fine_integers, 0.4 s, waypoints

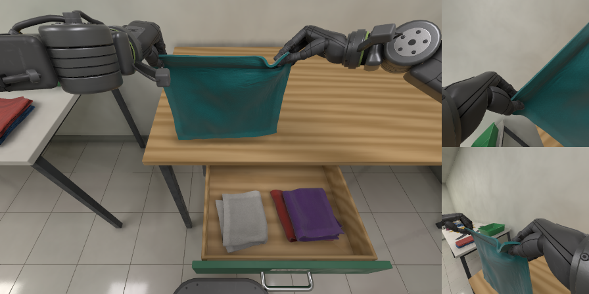R 529 -125 1097, -9 84 -54, 90 30 31, 0, tips 12 37 105, 19 44 106, 3 42 108, -11 38 102, -22 39 91. L 528 124 1097, 53 -4 -85, -83 15 -53, 0, tips 13 -31 105, 18 -44 106, 5 -41 105, -10 -38 102, -24 -40 92. Base. Head 0 52. Camera 129 0 1319, 61 0 -79, 0 -100 0
52926,-12492,109651,-12090,-20007,-10139,0,1163,3685,10491,1857,4386,10601,290,4195,10763,-1052,3809,10248,-2234,3859,9087,52766,12402,109712,-17469,20436,-5442,0,1343,-3111,10504,1819,-4449,10622,453,-4119,10513,-1040,-3816,10246,-2360,-3951,9209,0,0,0,9,9089

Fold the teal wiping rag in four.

52940,-12605,109654,-12105,-20044,-10112,0,1956,7765,7698,1495,1852,9192,512,2566,9720,-1051,3798,10244,-2236,3847,9082,52778,12467,109691,-17477,20456,-5421,0,1958,-7227,7751,1480,-1735,9186,407,-2910,9787,-1039,-3809,10246,-2352,-3947,9209,18,-21,-1,25,9091
